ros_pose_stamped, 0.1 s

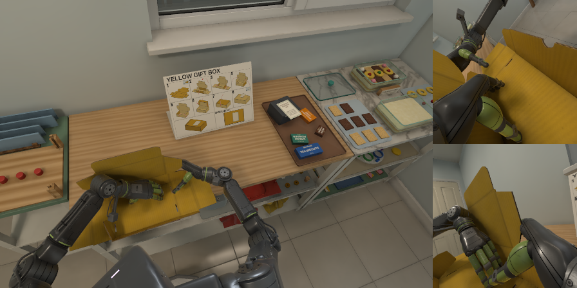R 510 -103 91, -9 94 -34, 80 27 53, 96, tips 15 -12 123, 21 95 127, 4 106 125, -12 107 122, -28 105 102. L 479 -1 15, 14 -2 -99, 10 99 -1, 96, tips 15 12 123, 21 -106 124, 4 -107 125, -13 -106 122, -28 -104 102. Base. Camera 41 -79 980, 53 -24 -82, -32 -95 7
right_pose: {position: {x: 0.5098, y: -0.1030, z: 0.0914}, orientation: {x: -0.344, y: -0.743, z: -0.495, w: 0.292}}
right_gripper: {position: 0.0960}
right_thumb: {thumb_x: 0.0148, thumb_y: -0.0122, thumb_z: 0.1228}
right_index: {index_x: 0.0208, index_y: 0.0949, index_z: 0.1268}
right_middle: {middle_x: 0.0041, middle_y: 0.1063, middle_z: 0.1253}
right_ring: {ring_x: -0.0120, ring_y: 0.1071, ring_z: 0.1215}
right_little: {little_x: -0.0276, little_y: 0.1049, little_z: 0.1018}
left_pose: {position: {x: 0.4787, y: -0.0012, z: 0.0153}, orientation: {x: 0.052, y: 0.996, z: -0.007, w: 0.071}}
left_gripper: {position: 0.0960}
left_thumb: {thumb_x: 0.0151, thumb_y: 0.0122, thumb_z: 0.1230}
left_index: {index_x: 0.0210, index_y: -0.1055, index_z: 0.1243}
left_middle: {middle_x: 0.0042, middle_y: -0.1071, middle_z: 0.1250}
left_ring: {ring_x: -0.0126, ring_y: -0.1063, ring_z: 0.1217}
left_little: {little_x: -0.0281, little_y: -0.1041, little_z: 0.1024}
base: {forward: 0.0000, left: 0.0000, turn_left: 0.000}

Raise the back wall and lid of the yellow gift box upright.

right_pose: {position: {x: 0.5115, y: -0.1094, z: 0.0825}, orientation: {x: -0.291, y: -0.798, z: -0.465, w: 0.249}}
right_thumb: {thumb_x: 0.0148, thumb_y: -0.0125, thumb_z: 0.1234}
right_index: {index_x: 0.0209, index_y: 0.0948, index_z: 0.1270}
right_middle: {middle_x: 0.0041, middle_y: 0.1062, middle_z: 0.1251}
right_ring: {ring_x: -0.0122, ring_y: 0.1074, ring_z: 0.1212}
right_little: {little_x: -0.0277, little_y: 0.1051, little_z: 0.1020}
left_pose: {position: {x: 0.4783, y: 0.0002, z: 0.0105}, orientation: {x: 0.051, y: 0.996, z: 0.004, w: 0.070}}
left_thumb: {thumb_x: 0.0149, thumb_y: 0.0121, thumb_z: 0.1237}
left_index: {index_x: 0.0209, index_y: -0.1060, index_z: 0.1243}
left_middle: {middle_x: 0.0038, middle_y: -0.1053, middle_z: 0.1259}
left_ring: {ring_x: -0.0125, ring_y: -0.1065, ring_z: 0.1217}
left_little: {little_x: -0.0280, little_y: -0.1042, little_z: 0.1024}
base: {forward: 0.0000, left: -0.0002, turn_left: 0.000}
